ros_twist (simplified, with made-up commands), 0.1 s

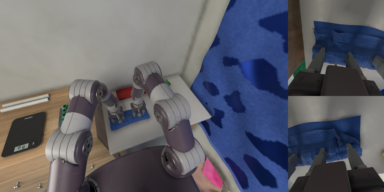R 444 -142 44, -1 0 -100, -2 -100 0, 58. L 445 9 46, 1 0 -100, -2 -100 0, 59. Base. Head -20 52. Camera 14 -26 825, 58 -21 -79, -34 -94 0

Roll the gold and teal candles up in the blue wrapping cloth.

right_twist: {linear: {x: -0.002, y: -0.001, z: -0.010}, angular: {x: 0.00, y: 0.00, z: 0.00}}
right_gripper: {position: 0.058}
left_twist: {linear: {x: 0.002, y: 0.001, z: -0.014}, angular: {x: 0.00, y: 0.00, z: 0.00}}
left_gripper: {position: 0.059}
cmd_vel: {linear: {x: 0.000, y: 0.000}, angular: {z: 0.00}}
head: {pan: 0.00, tilt: 0.00}
